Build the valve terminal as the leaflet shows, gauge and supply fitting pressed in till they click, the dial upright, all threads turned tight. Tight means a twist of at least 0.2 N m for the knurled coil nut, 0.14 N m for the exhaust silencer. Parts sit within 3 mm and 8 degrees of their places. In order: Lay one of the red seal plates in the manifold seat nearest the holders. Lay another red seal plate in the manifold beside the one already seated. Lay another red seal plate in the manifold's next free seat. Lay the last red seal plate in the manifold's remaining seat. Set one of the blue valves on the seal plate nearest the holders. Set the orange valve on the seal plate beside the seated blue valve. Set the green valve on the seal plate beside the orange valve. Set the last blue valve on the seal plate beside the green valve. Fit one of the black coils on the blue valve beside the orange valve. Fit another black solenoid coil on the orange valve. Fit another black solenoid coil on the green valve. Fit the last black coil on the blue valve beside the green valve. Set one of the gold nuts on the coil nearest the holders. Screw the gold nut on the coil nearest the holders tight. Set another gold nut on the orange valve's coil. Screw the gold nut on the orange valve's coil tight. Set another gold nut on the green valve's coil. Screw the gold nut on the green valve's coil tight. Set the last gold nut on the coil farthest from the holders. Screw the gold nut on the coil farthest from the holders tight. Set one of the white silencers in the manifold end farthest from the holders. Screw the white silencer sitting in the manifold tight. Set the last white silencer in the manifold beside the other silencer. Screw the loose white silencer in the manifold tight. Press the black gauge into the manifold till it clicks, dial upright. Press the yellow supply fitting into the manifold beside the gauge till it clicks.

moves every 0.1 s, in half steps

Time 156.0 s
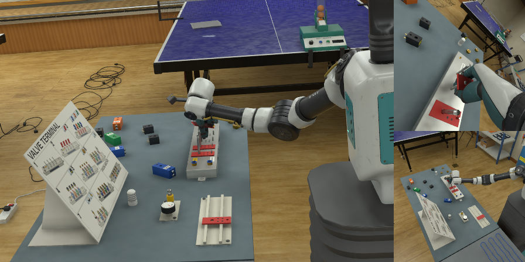C522 R491692711501600502506498600000t515541622i523555625m506554624r490542557l478541552e553655637

Rt500495502i500501500m500501501r500499504l501499503
Rr500499505l501499504
Rl500499504
R503498497m500501500l500500502
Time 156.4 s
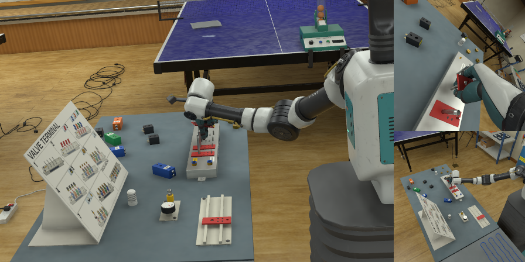C522 R490691711501600502506498600004t515537624i523556625m506555625r490541561l479540556e553655637

R505492495497498503500t501498500i500502500m500503500r500500502l500500502
R505484497497494503500t500495500i500505500m500506500l500500502
R506478498499488502500t500495500i500505500m500506501r500500502
R504476499498484501500t500496500r500500502
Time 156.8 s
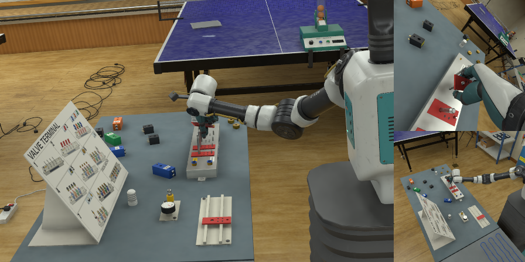C522 R491690711500600500502500600012t515533624i523560625m506561625r490541563l478540558e556655639

R504478499498482501500l500500501
R501480498501482502500i500501500r500500502
R502486499500486500500
R502490499500492500500r500499501l501499501
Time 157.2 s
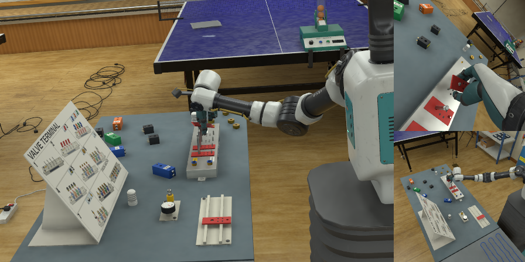C522 R491686711500600499489501599016t515531624i524562625m506562626r490541566l478540559e560654642

hold
hold
hold
R503496497
hold
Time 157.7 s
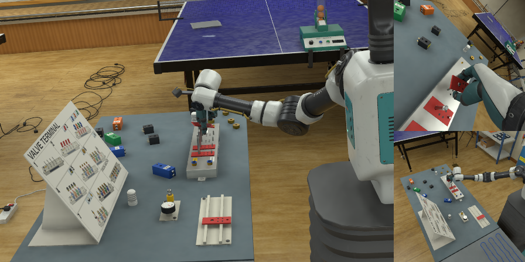C522 R491686711500600499488501599016t515531624i524562625m506562626r490540566l479539560e561654643

hold
R501492498
R501486498500498500500
R501484498
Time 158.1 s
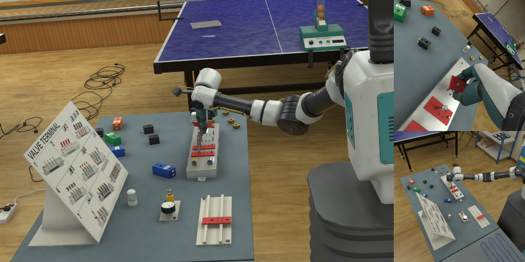C522 R491685711500600499487501599016t515531624i524562625m506562626r490540566l479539560e561654643

R504486499502496499500
R503486497
R503486497500498500500
R501488498
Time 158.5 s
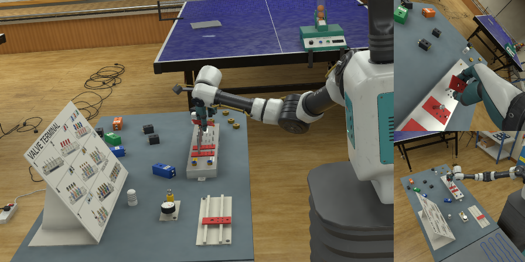C522 R491683711500600500486500599016t515531624i524562625m506562626r490540566l479539560e562653644

R501492498500498500500
R501494498
hold
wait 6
R501496496
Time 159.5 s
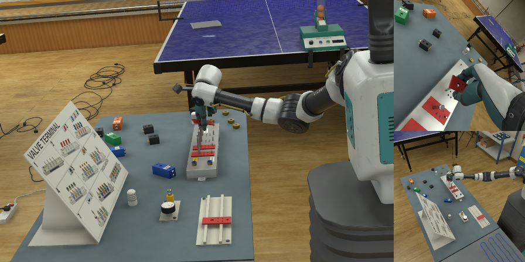C522 R491682712500600500485500599016t515531624i524562625m506562626r490540566l479539560e562653644

hold
R500496494
hold
R501498498
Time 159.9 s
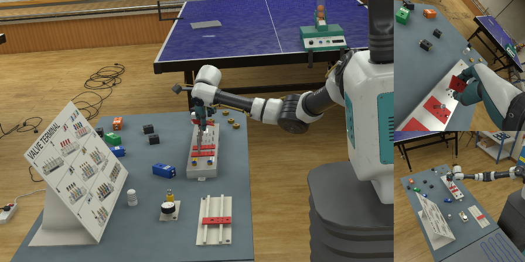C522 R491683711500600500485500599016t515531624i524562625m506562626r490540566l479539560e561653644

R501500498
R501500498
hold
R503498497
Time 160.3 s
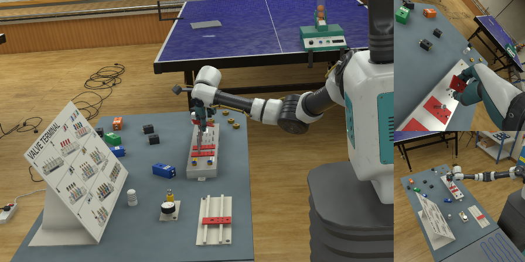C522 R491683711500600500485500599016t515531624i524562625m506562626r490540566l479539560e561654643

hold
hold
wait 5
R501496498503500495500
R501496498505500488500
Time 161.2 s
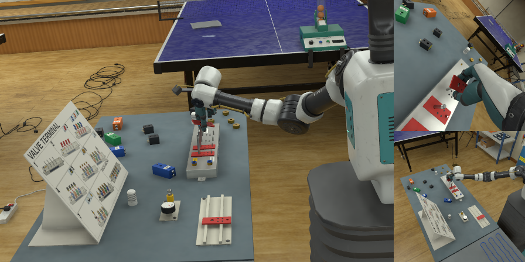C522 R491683711501600500485500599016t515531624i524562625m506562626r490540566l479539560e561654643

R501496498507500486500
R501494498506500484500
R501496498506500484500
R501498498508500483500
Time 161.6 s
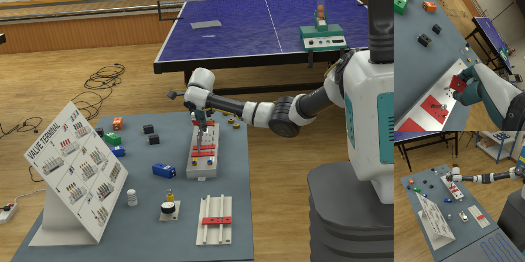C522 R491683711512599504485498599016t515531624i524562625m506562626r490540566l479539560e554654639

R501498498507500486500
R501498496503500489500
hold
hold
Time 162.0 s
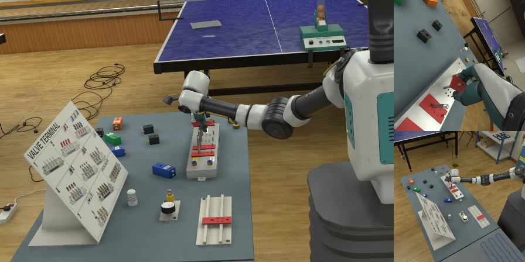C522 R491684711521597507484496599016t515531624i524562625m506562626r490540566l479539560e549653637

hold
hold
hold
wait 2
R503496497499506498500
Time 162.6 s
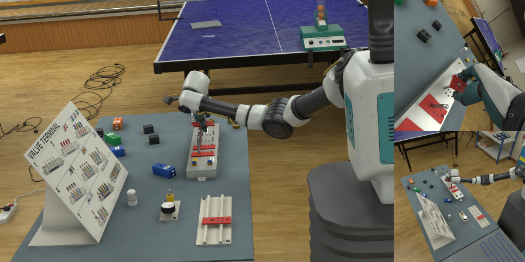C522 R491684711521597507484496599016t515531624i524562625m506562626r490540566l479539560e549653637

R503494497498514499500
R501494496495518497500
R501496496493520496500
R501496496493522496500
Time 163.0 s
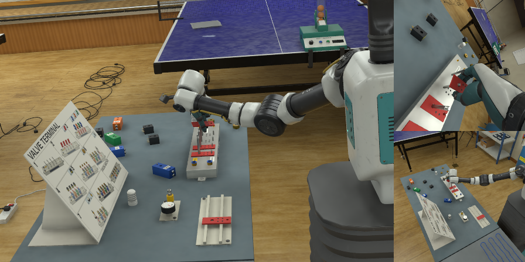C522 R491684711524597501497500600016t515531624i524562625m506562626r490540566l479539560e543649635

R501494496493522496500
R501494498495518495500
R501494496495514497500
R503494495498508499500
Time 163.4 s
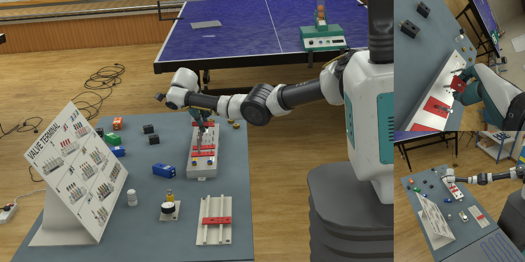C522 R491684710526596492511505599016t515531624i524562625m506562626r490540566l479539560e534639633

hold
R505496497
hold
hold
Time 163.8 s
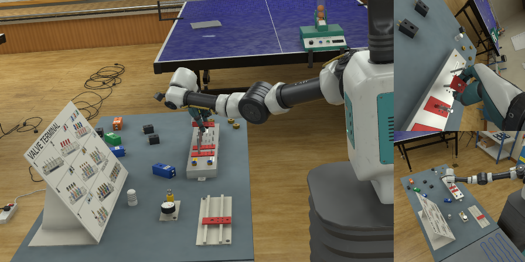C522 R491684710526596492512505599016t515531624i524562625m506562626r490540566l479539560e534638632

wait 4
R505494495
R507494494
hold
hold
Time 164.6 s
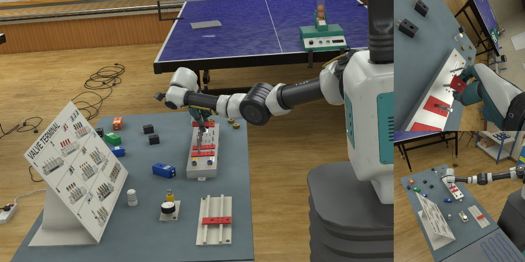C522 R491684710526596492512505599016t515531624i524562625m506562626r490540566l479539560e534639633

hold
R503496497500500506500
R503496497499500513500
R506498498500500515500
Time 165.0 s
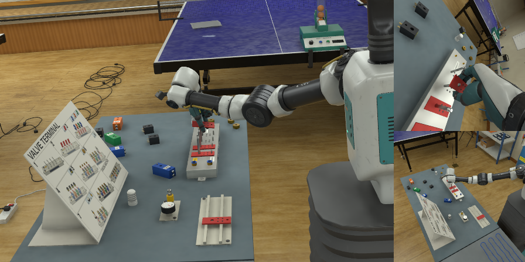C522 R491684710522597492511506599016t515531624i524562625m506562626r490540566l479539560e537642634

R505498497498500517500
R503496497499500519500
R503498497499500521500
R506500498507496525500
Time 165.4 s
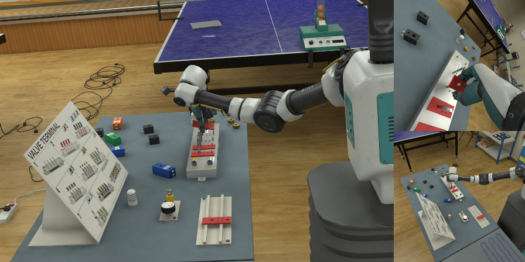C522 R491684710509599492510508599016t515531624i524562625m506562626r490540566l479539560e545648637

R510502499517492531500
R512502499524490535500
R512498497525490539500
R507496494516492527500
